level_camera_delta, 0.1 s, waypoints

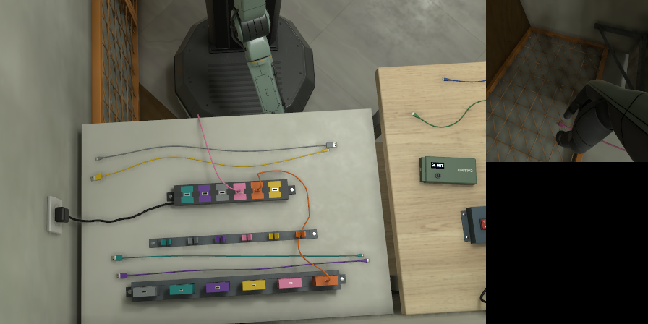R -118 1724 435, -78 39 48, -53 0 -85, 15, tips 19 32 148, 20 81 150, 8 52 90, -13 48 80. Base. Camera 2269, 0 98 20, 100 0 0

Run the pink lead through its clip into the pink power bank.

R498500502500499501501t500501500i500498500m500500500r500500500 B500500500
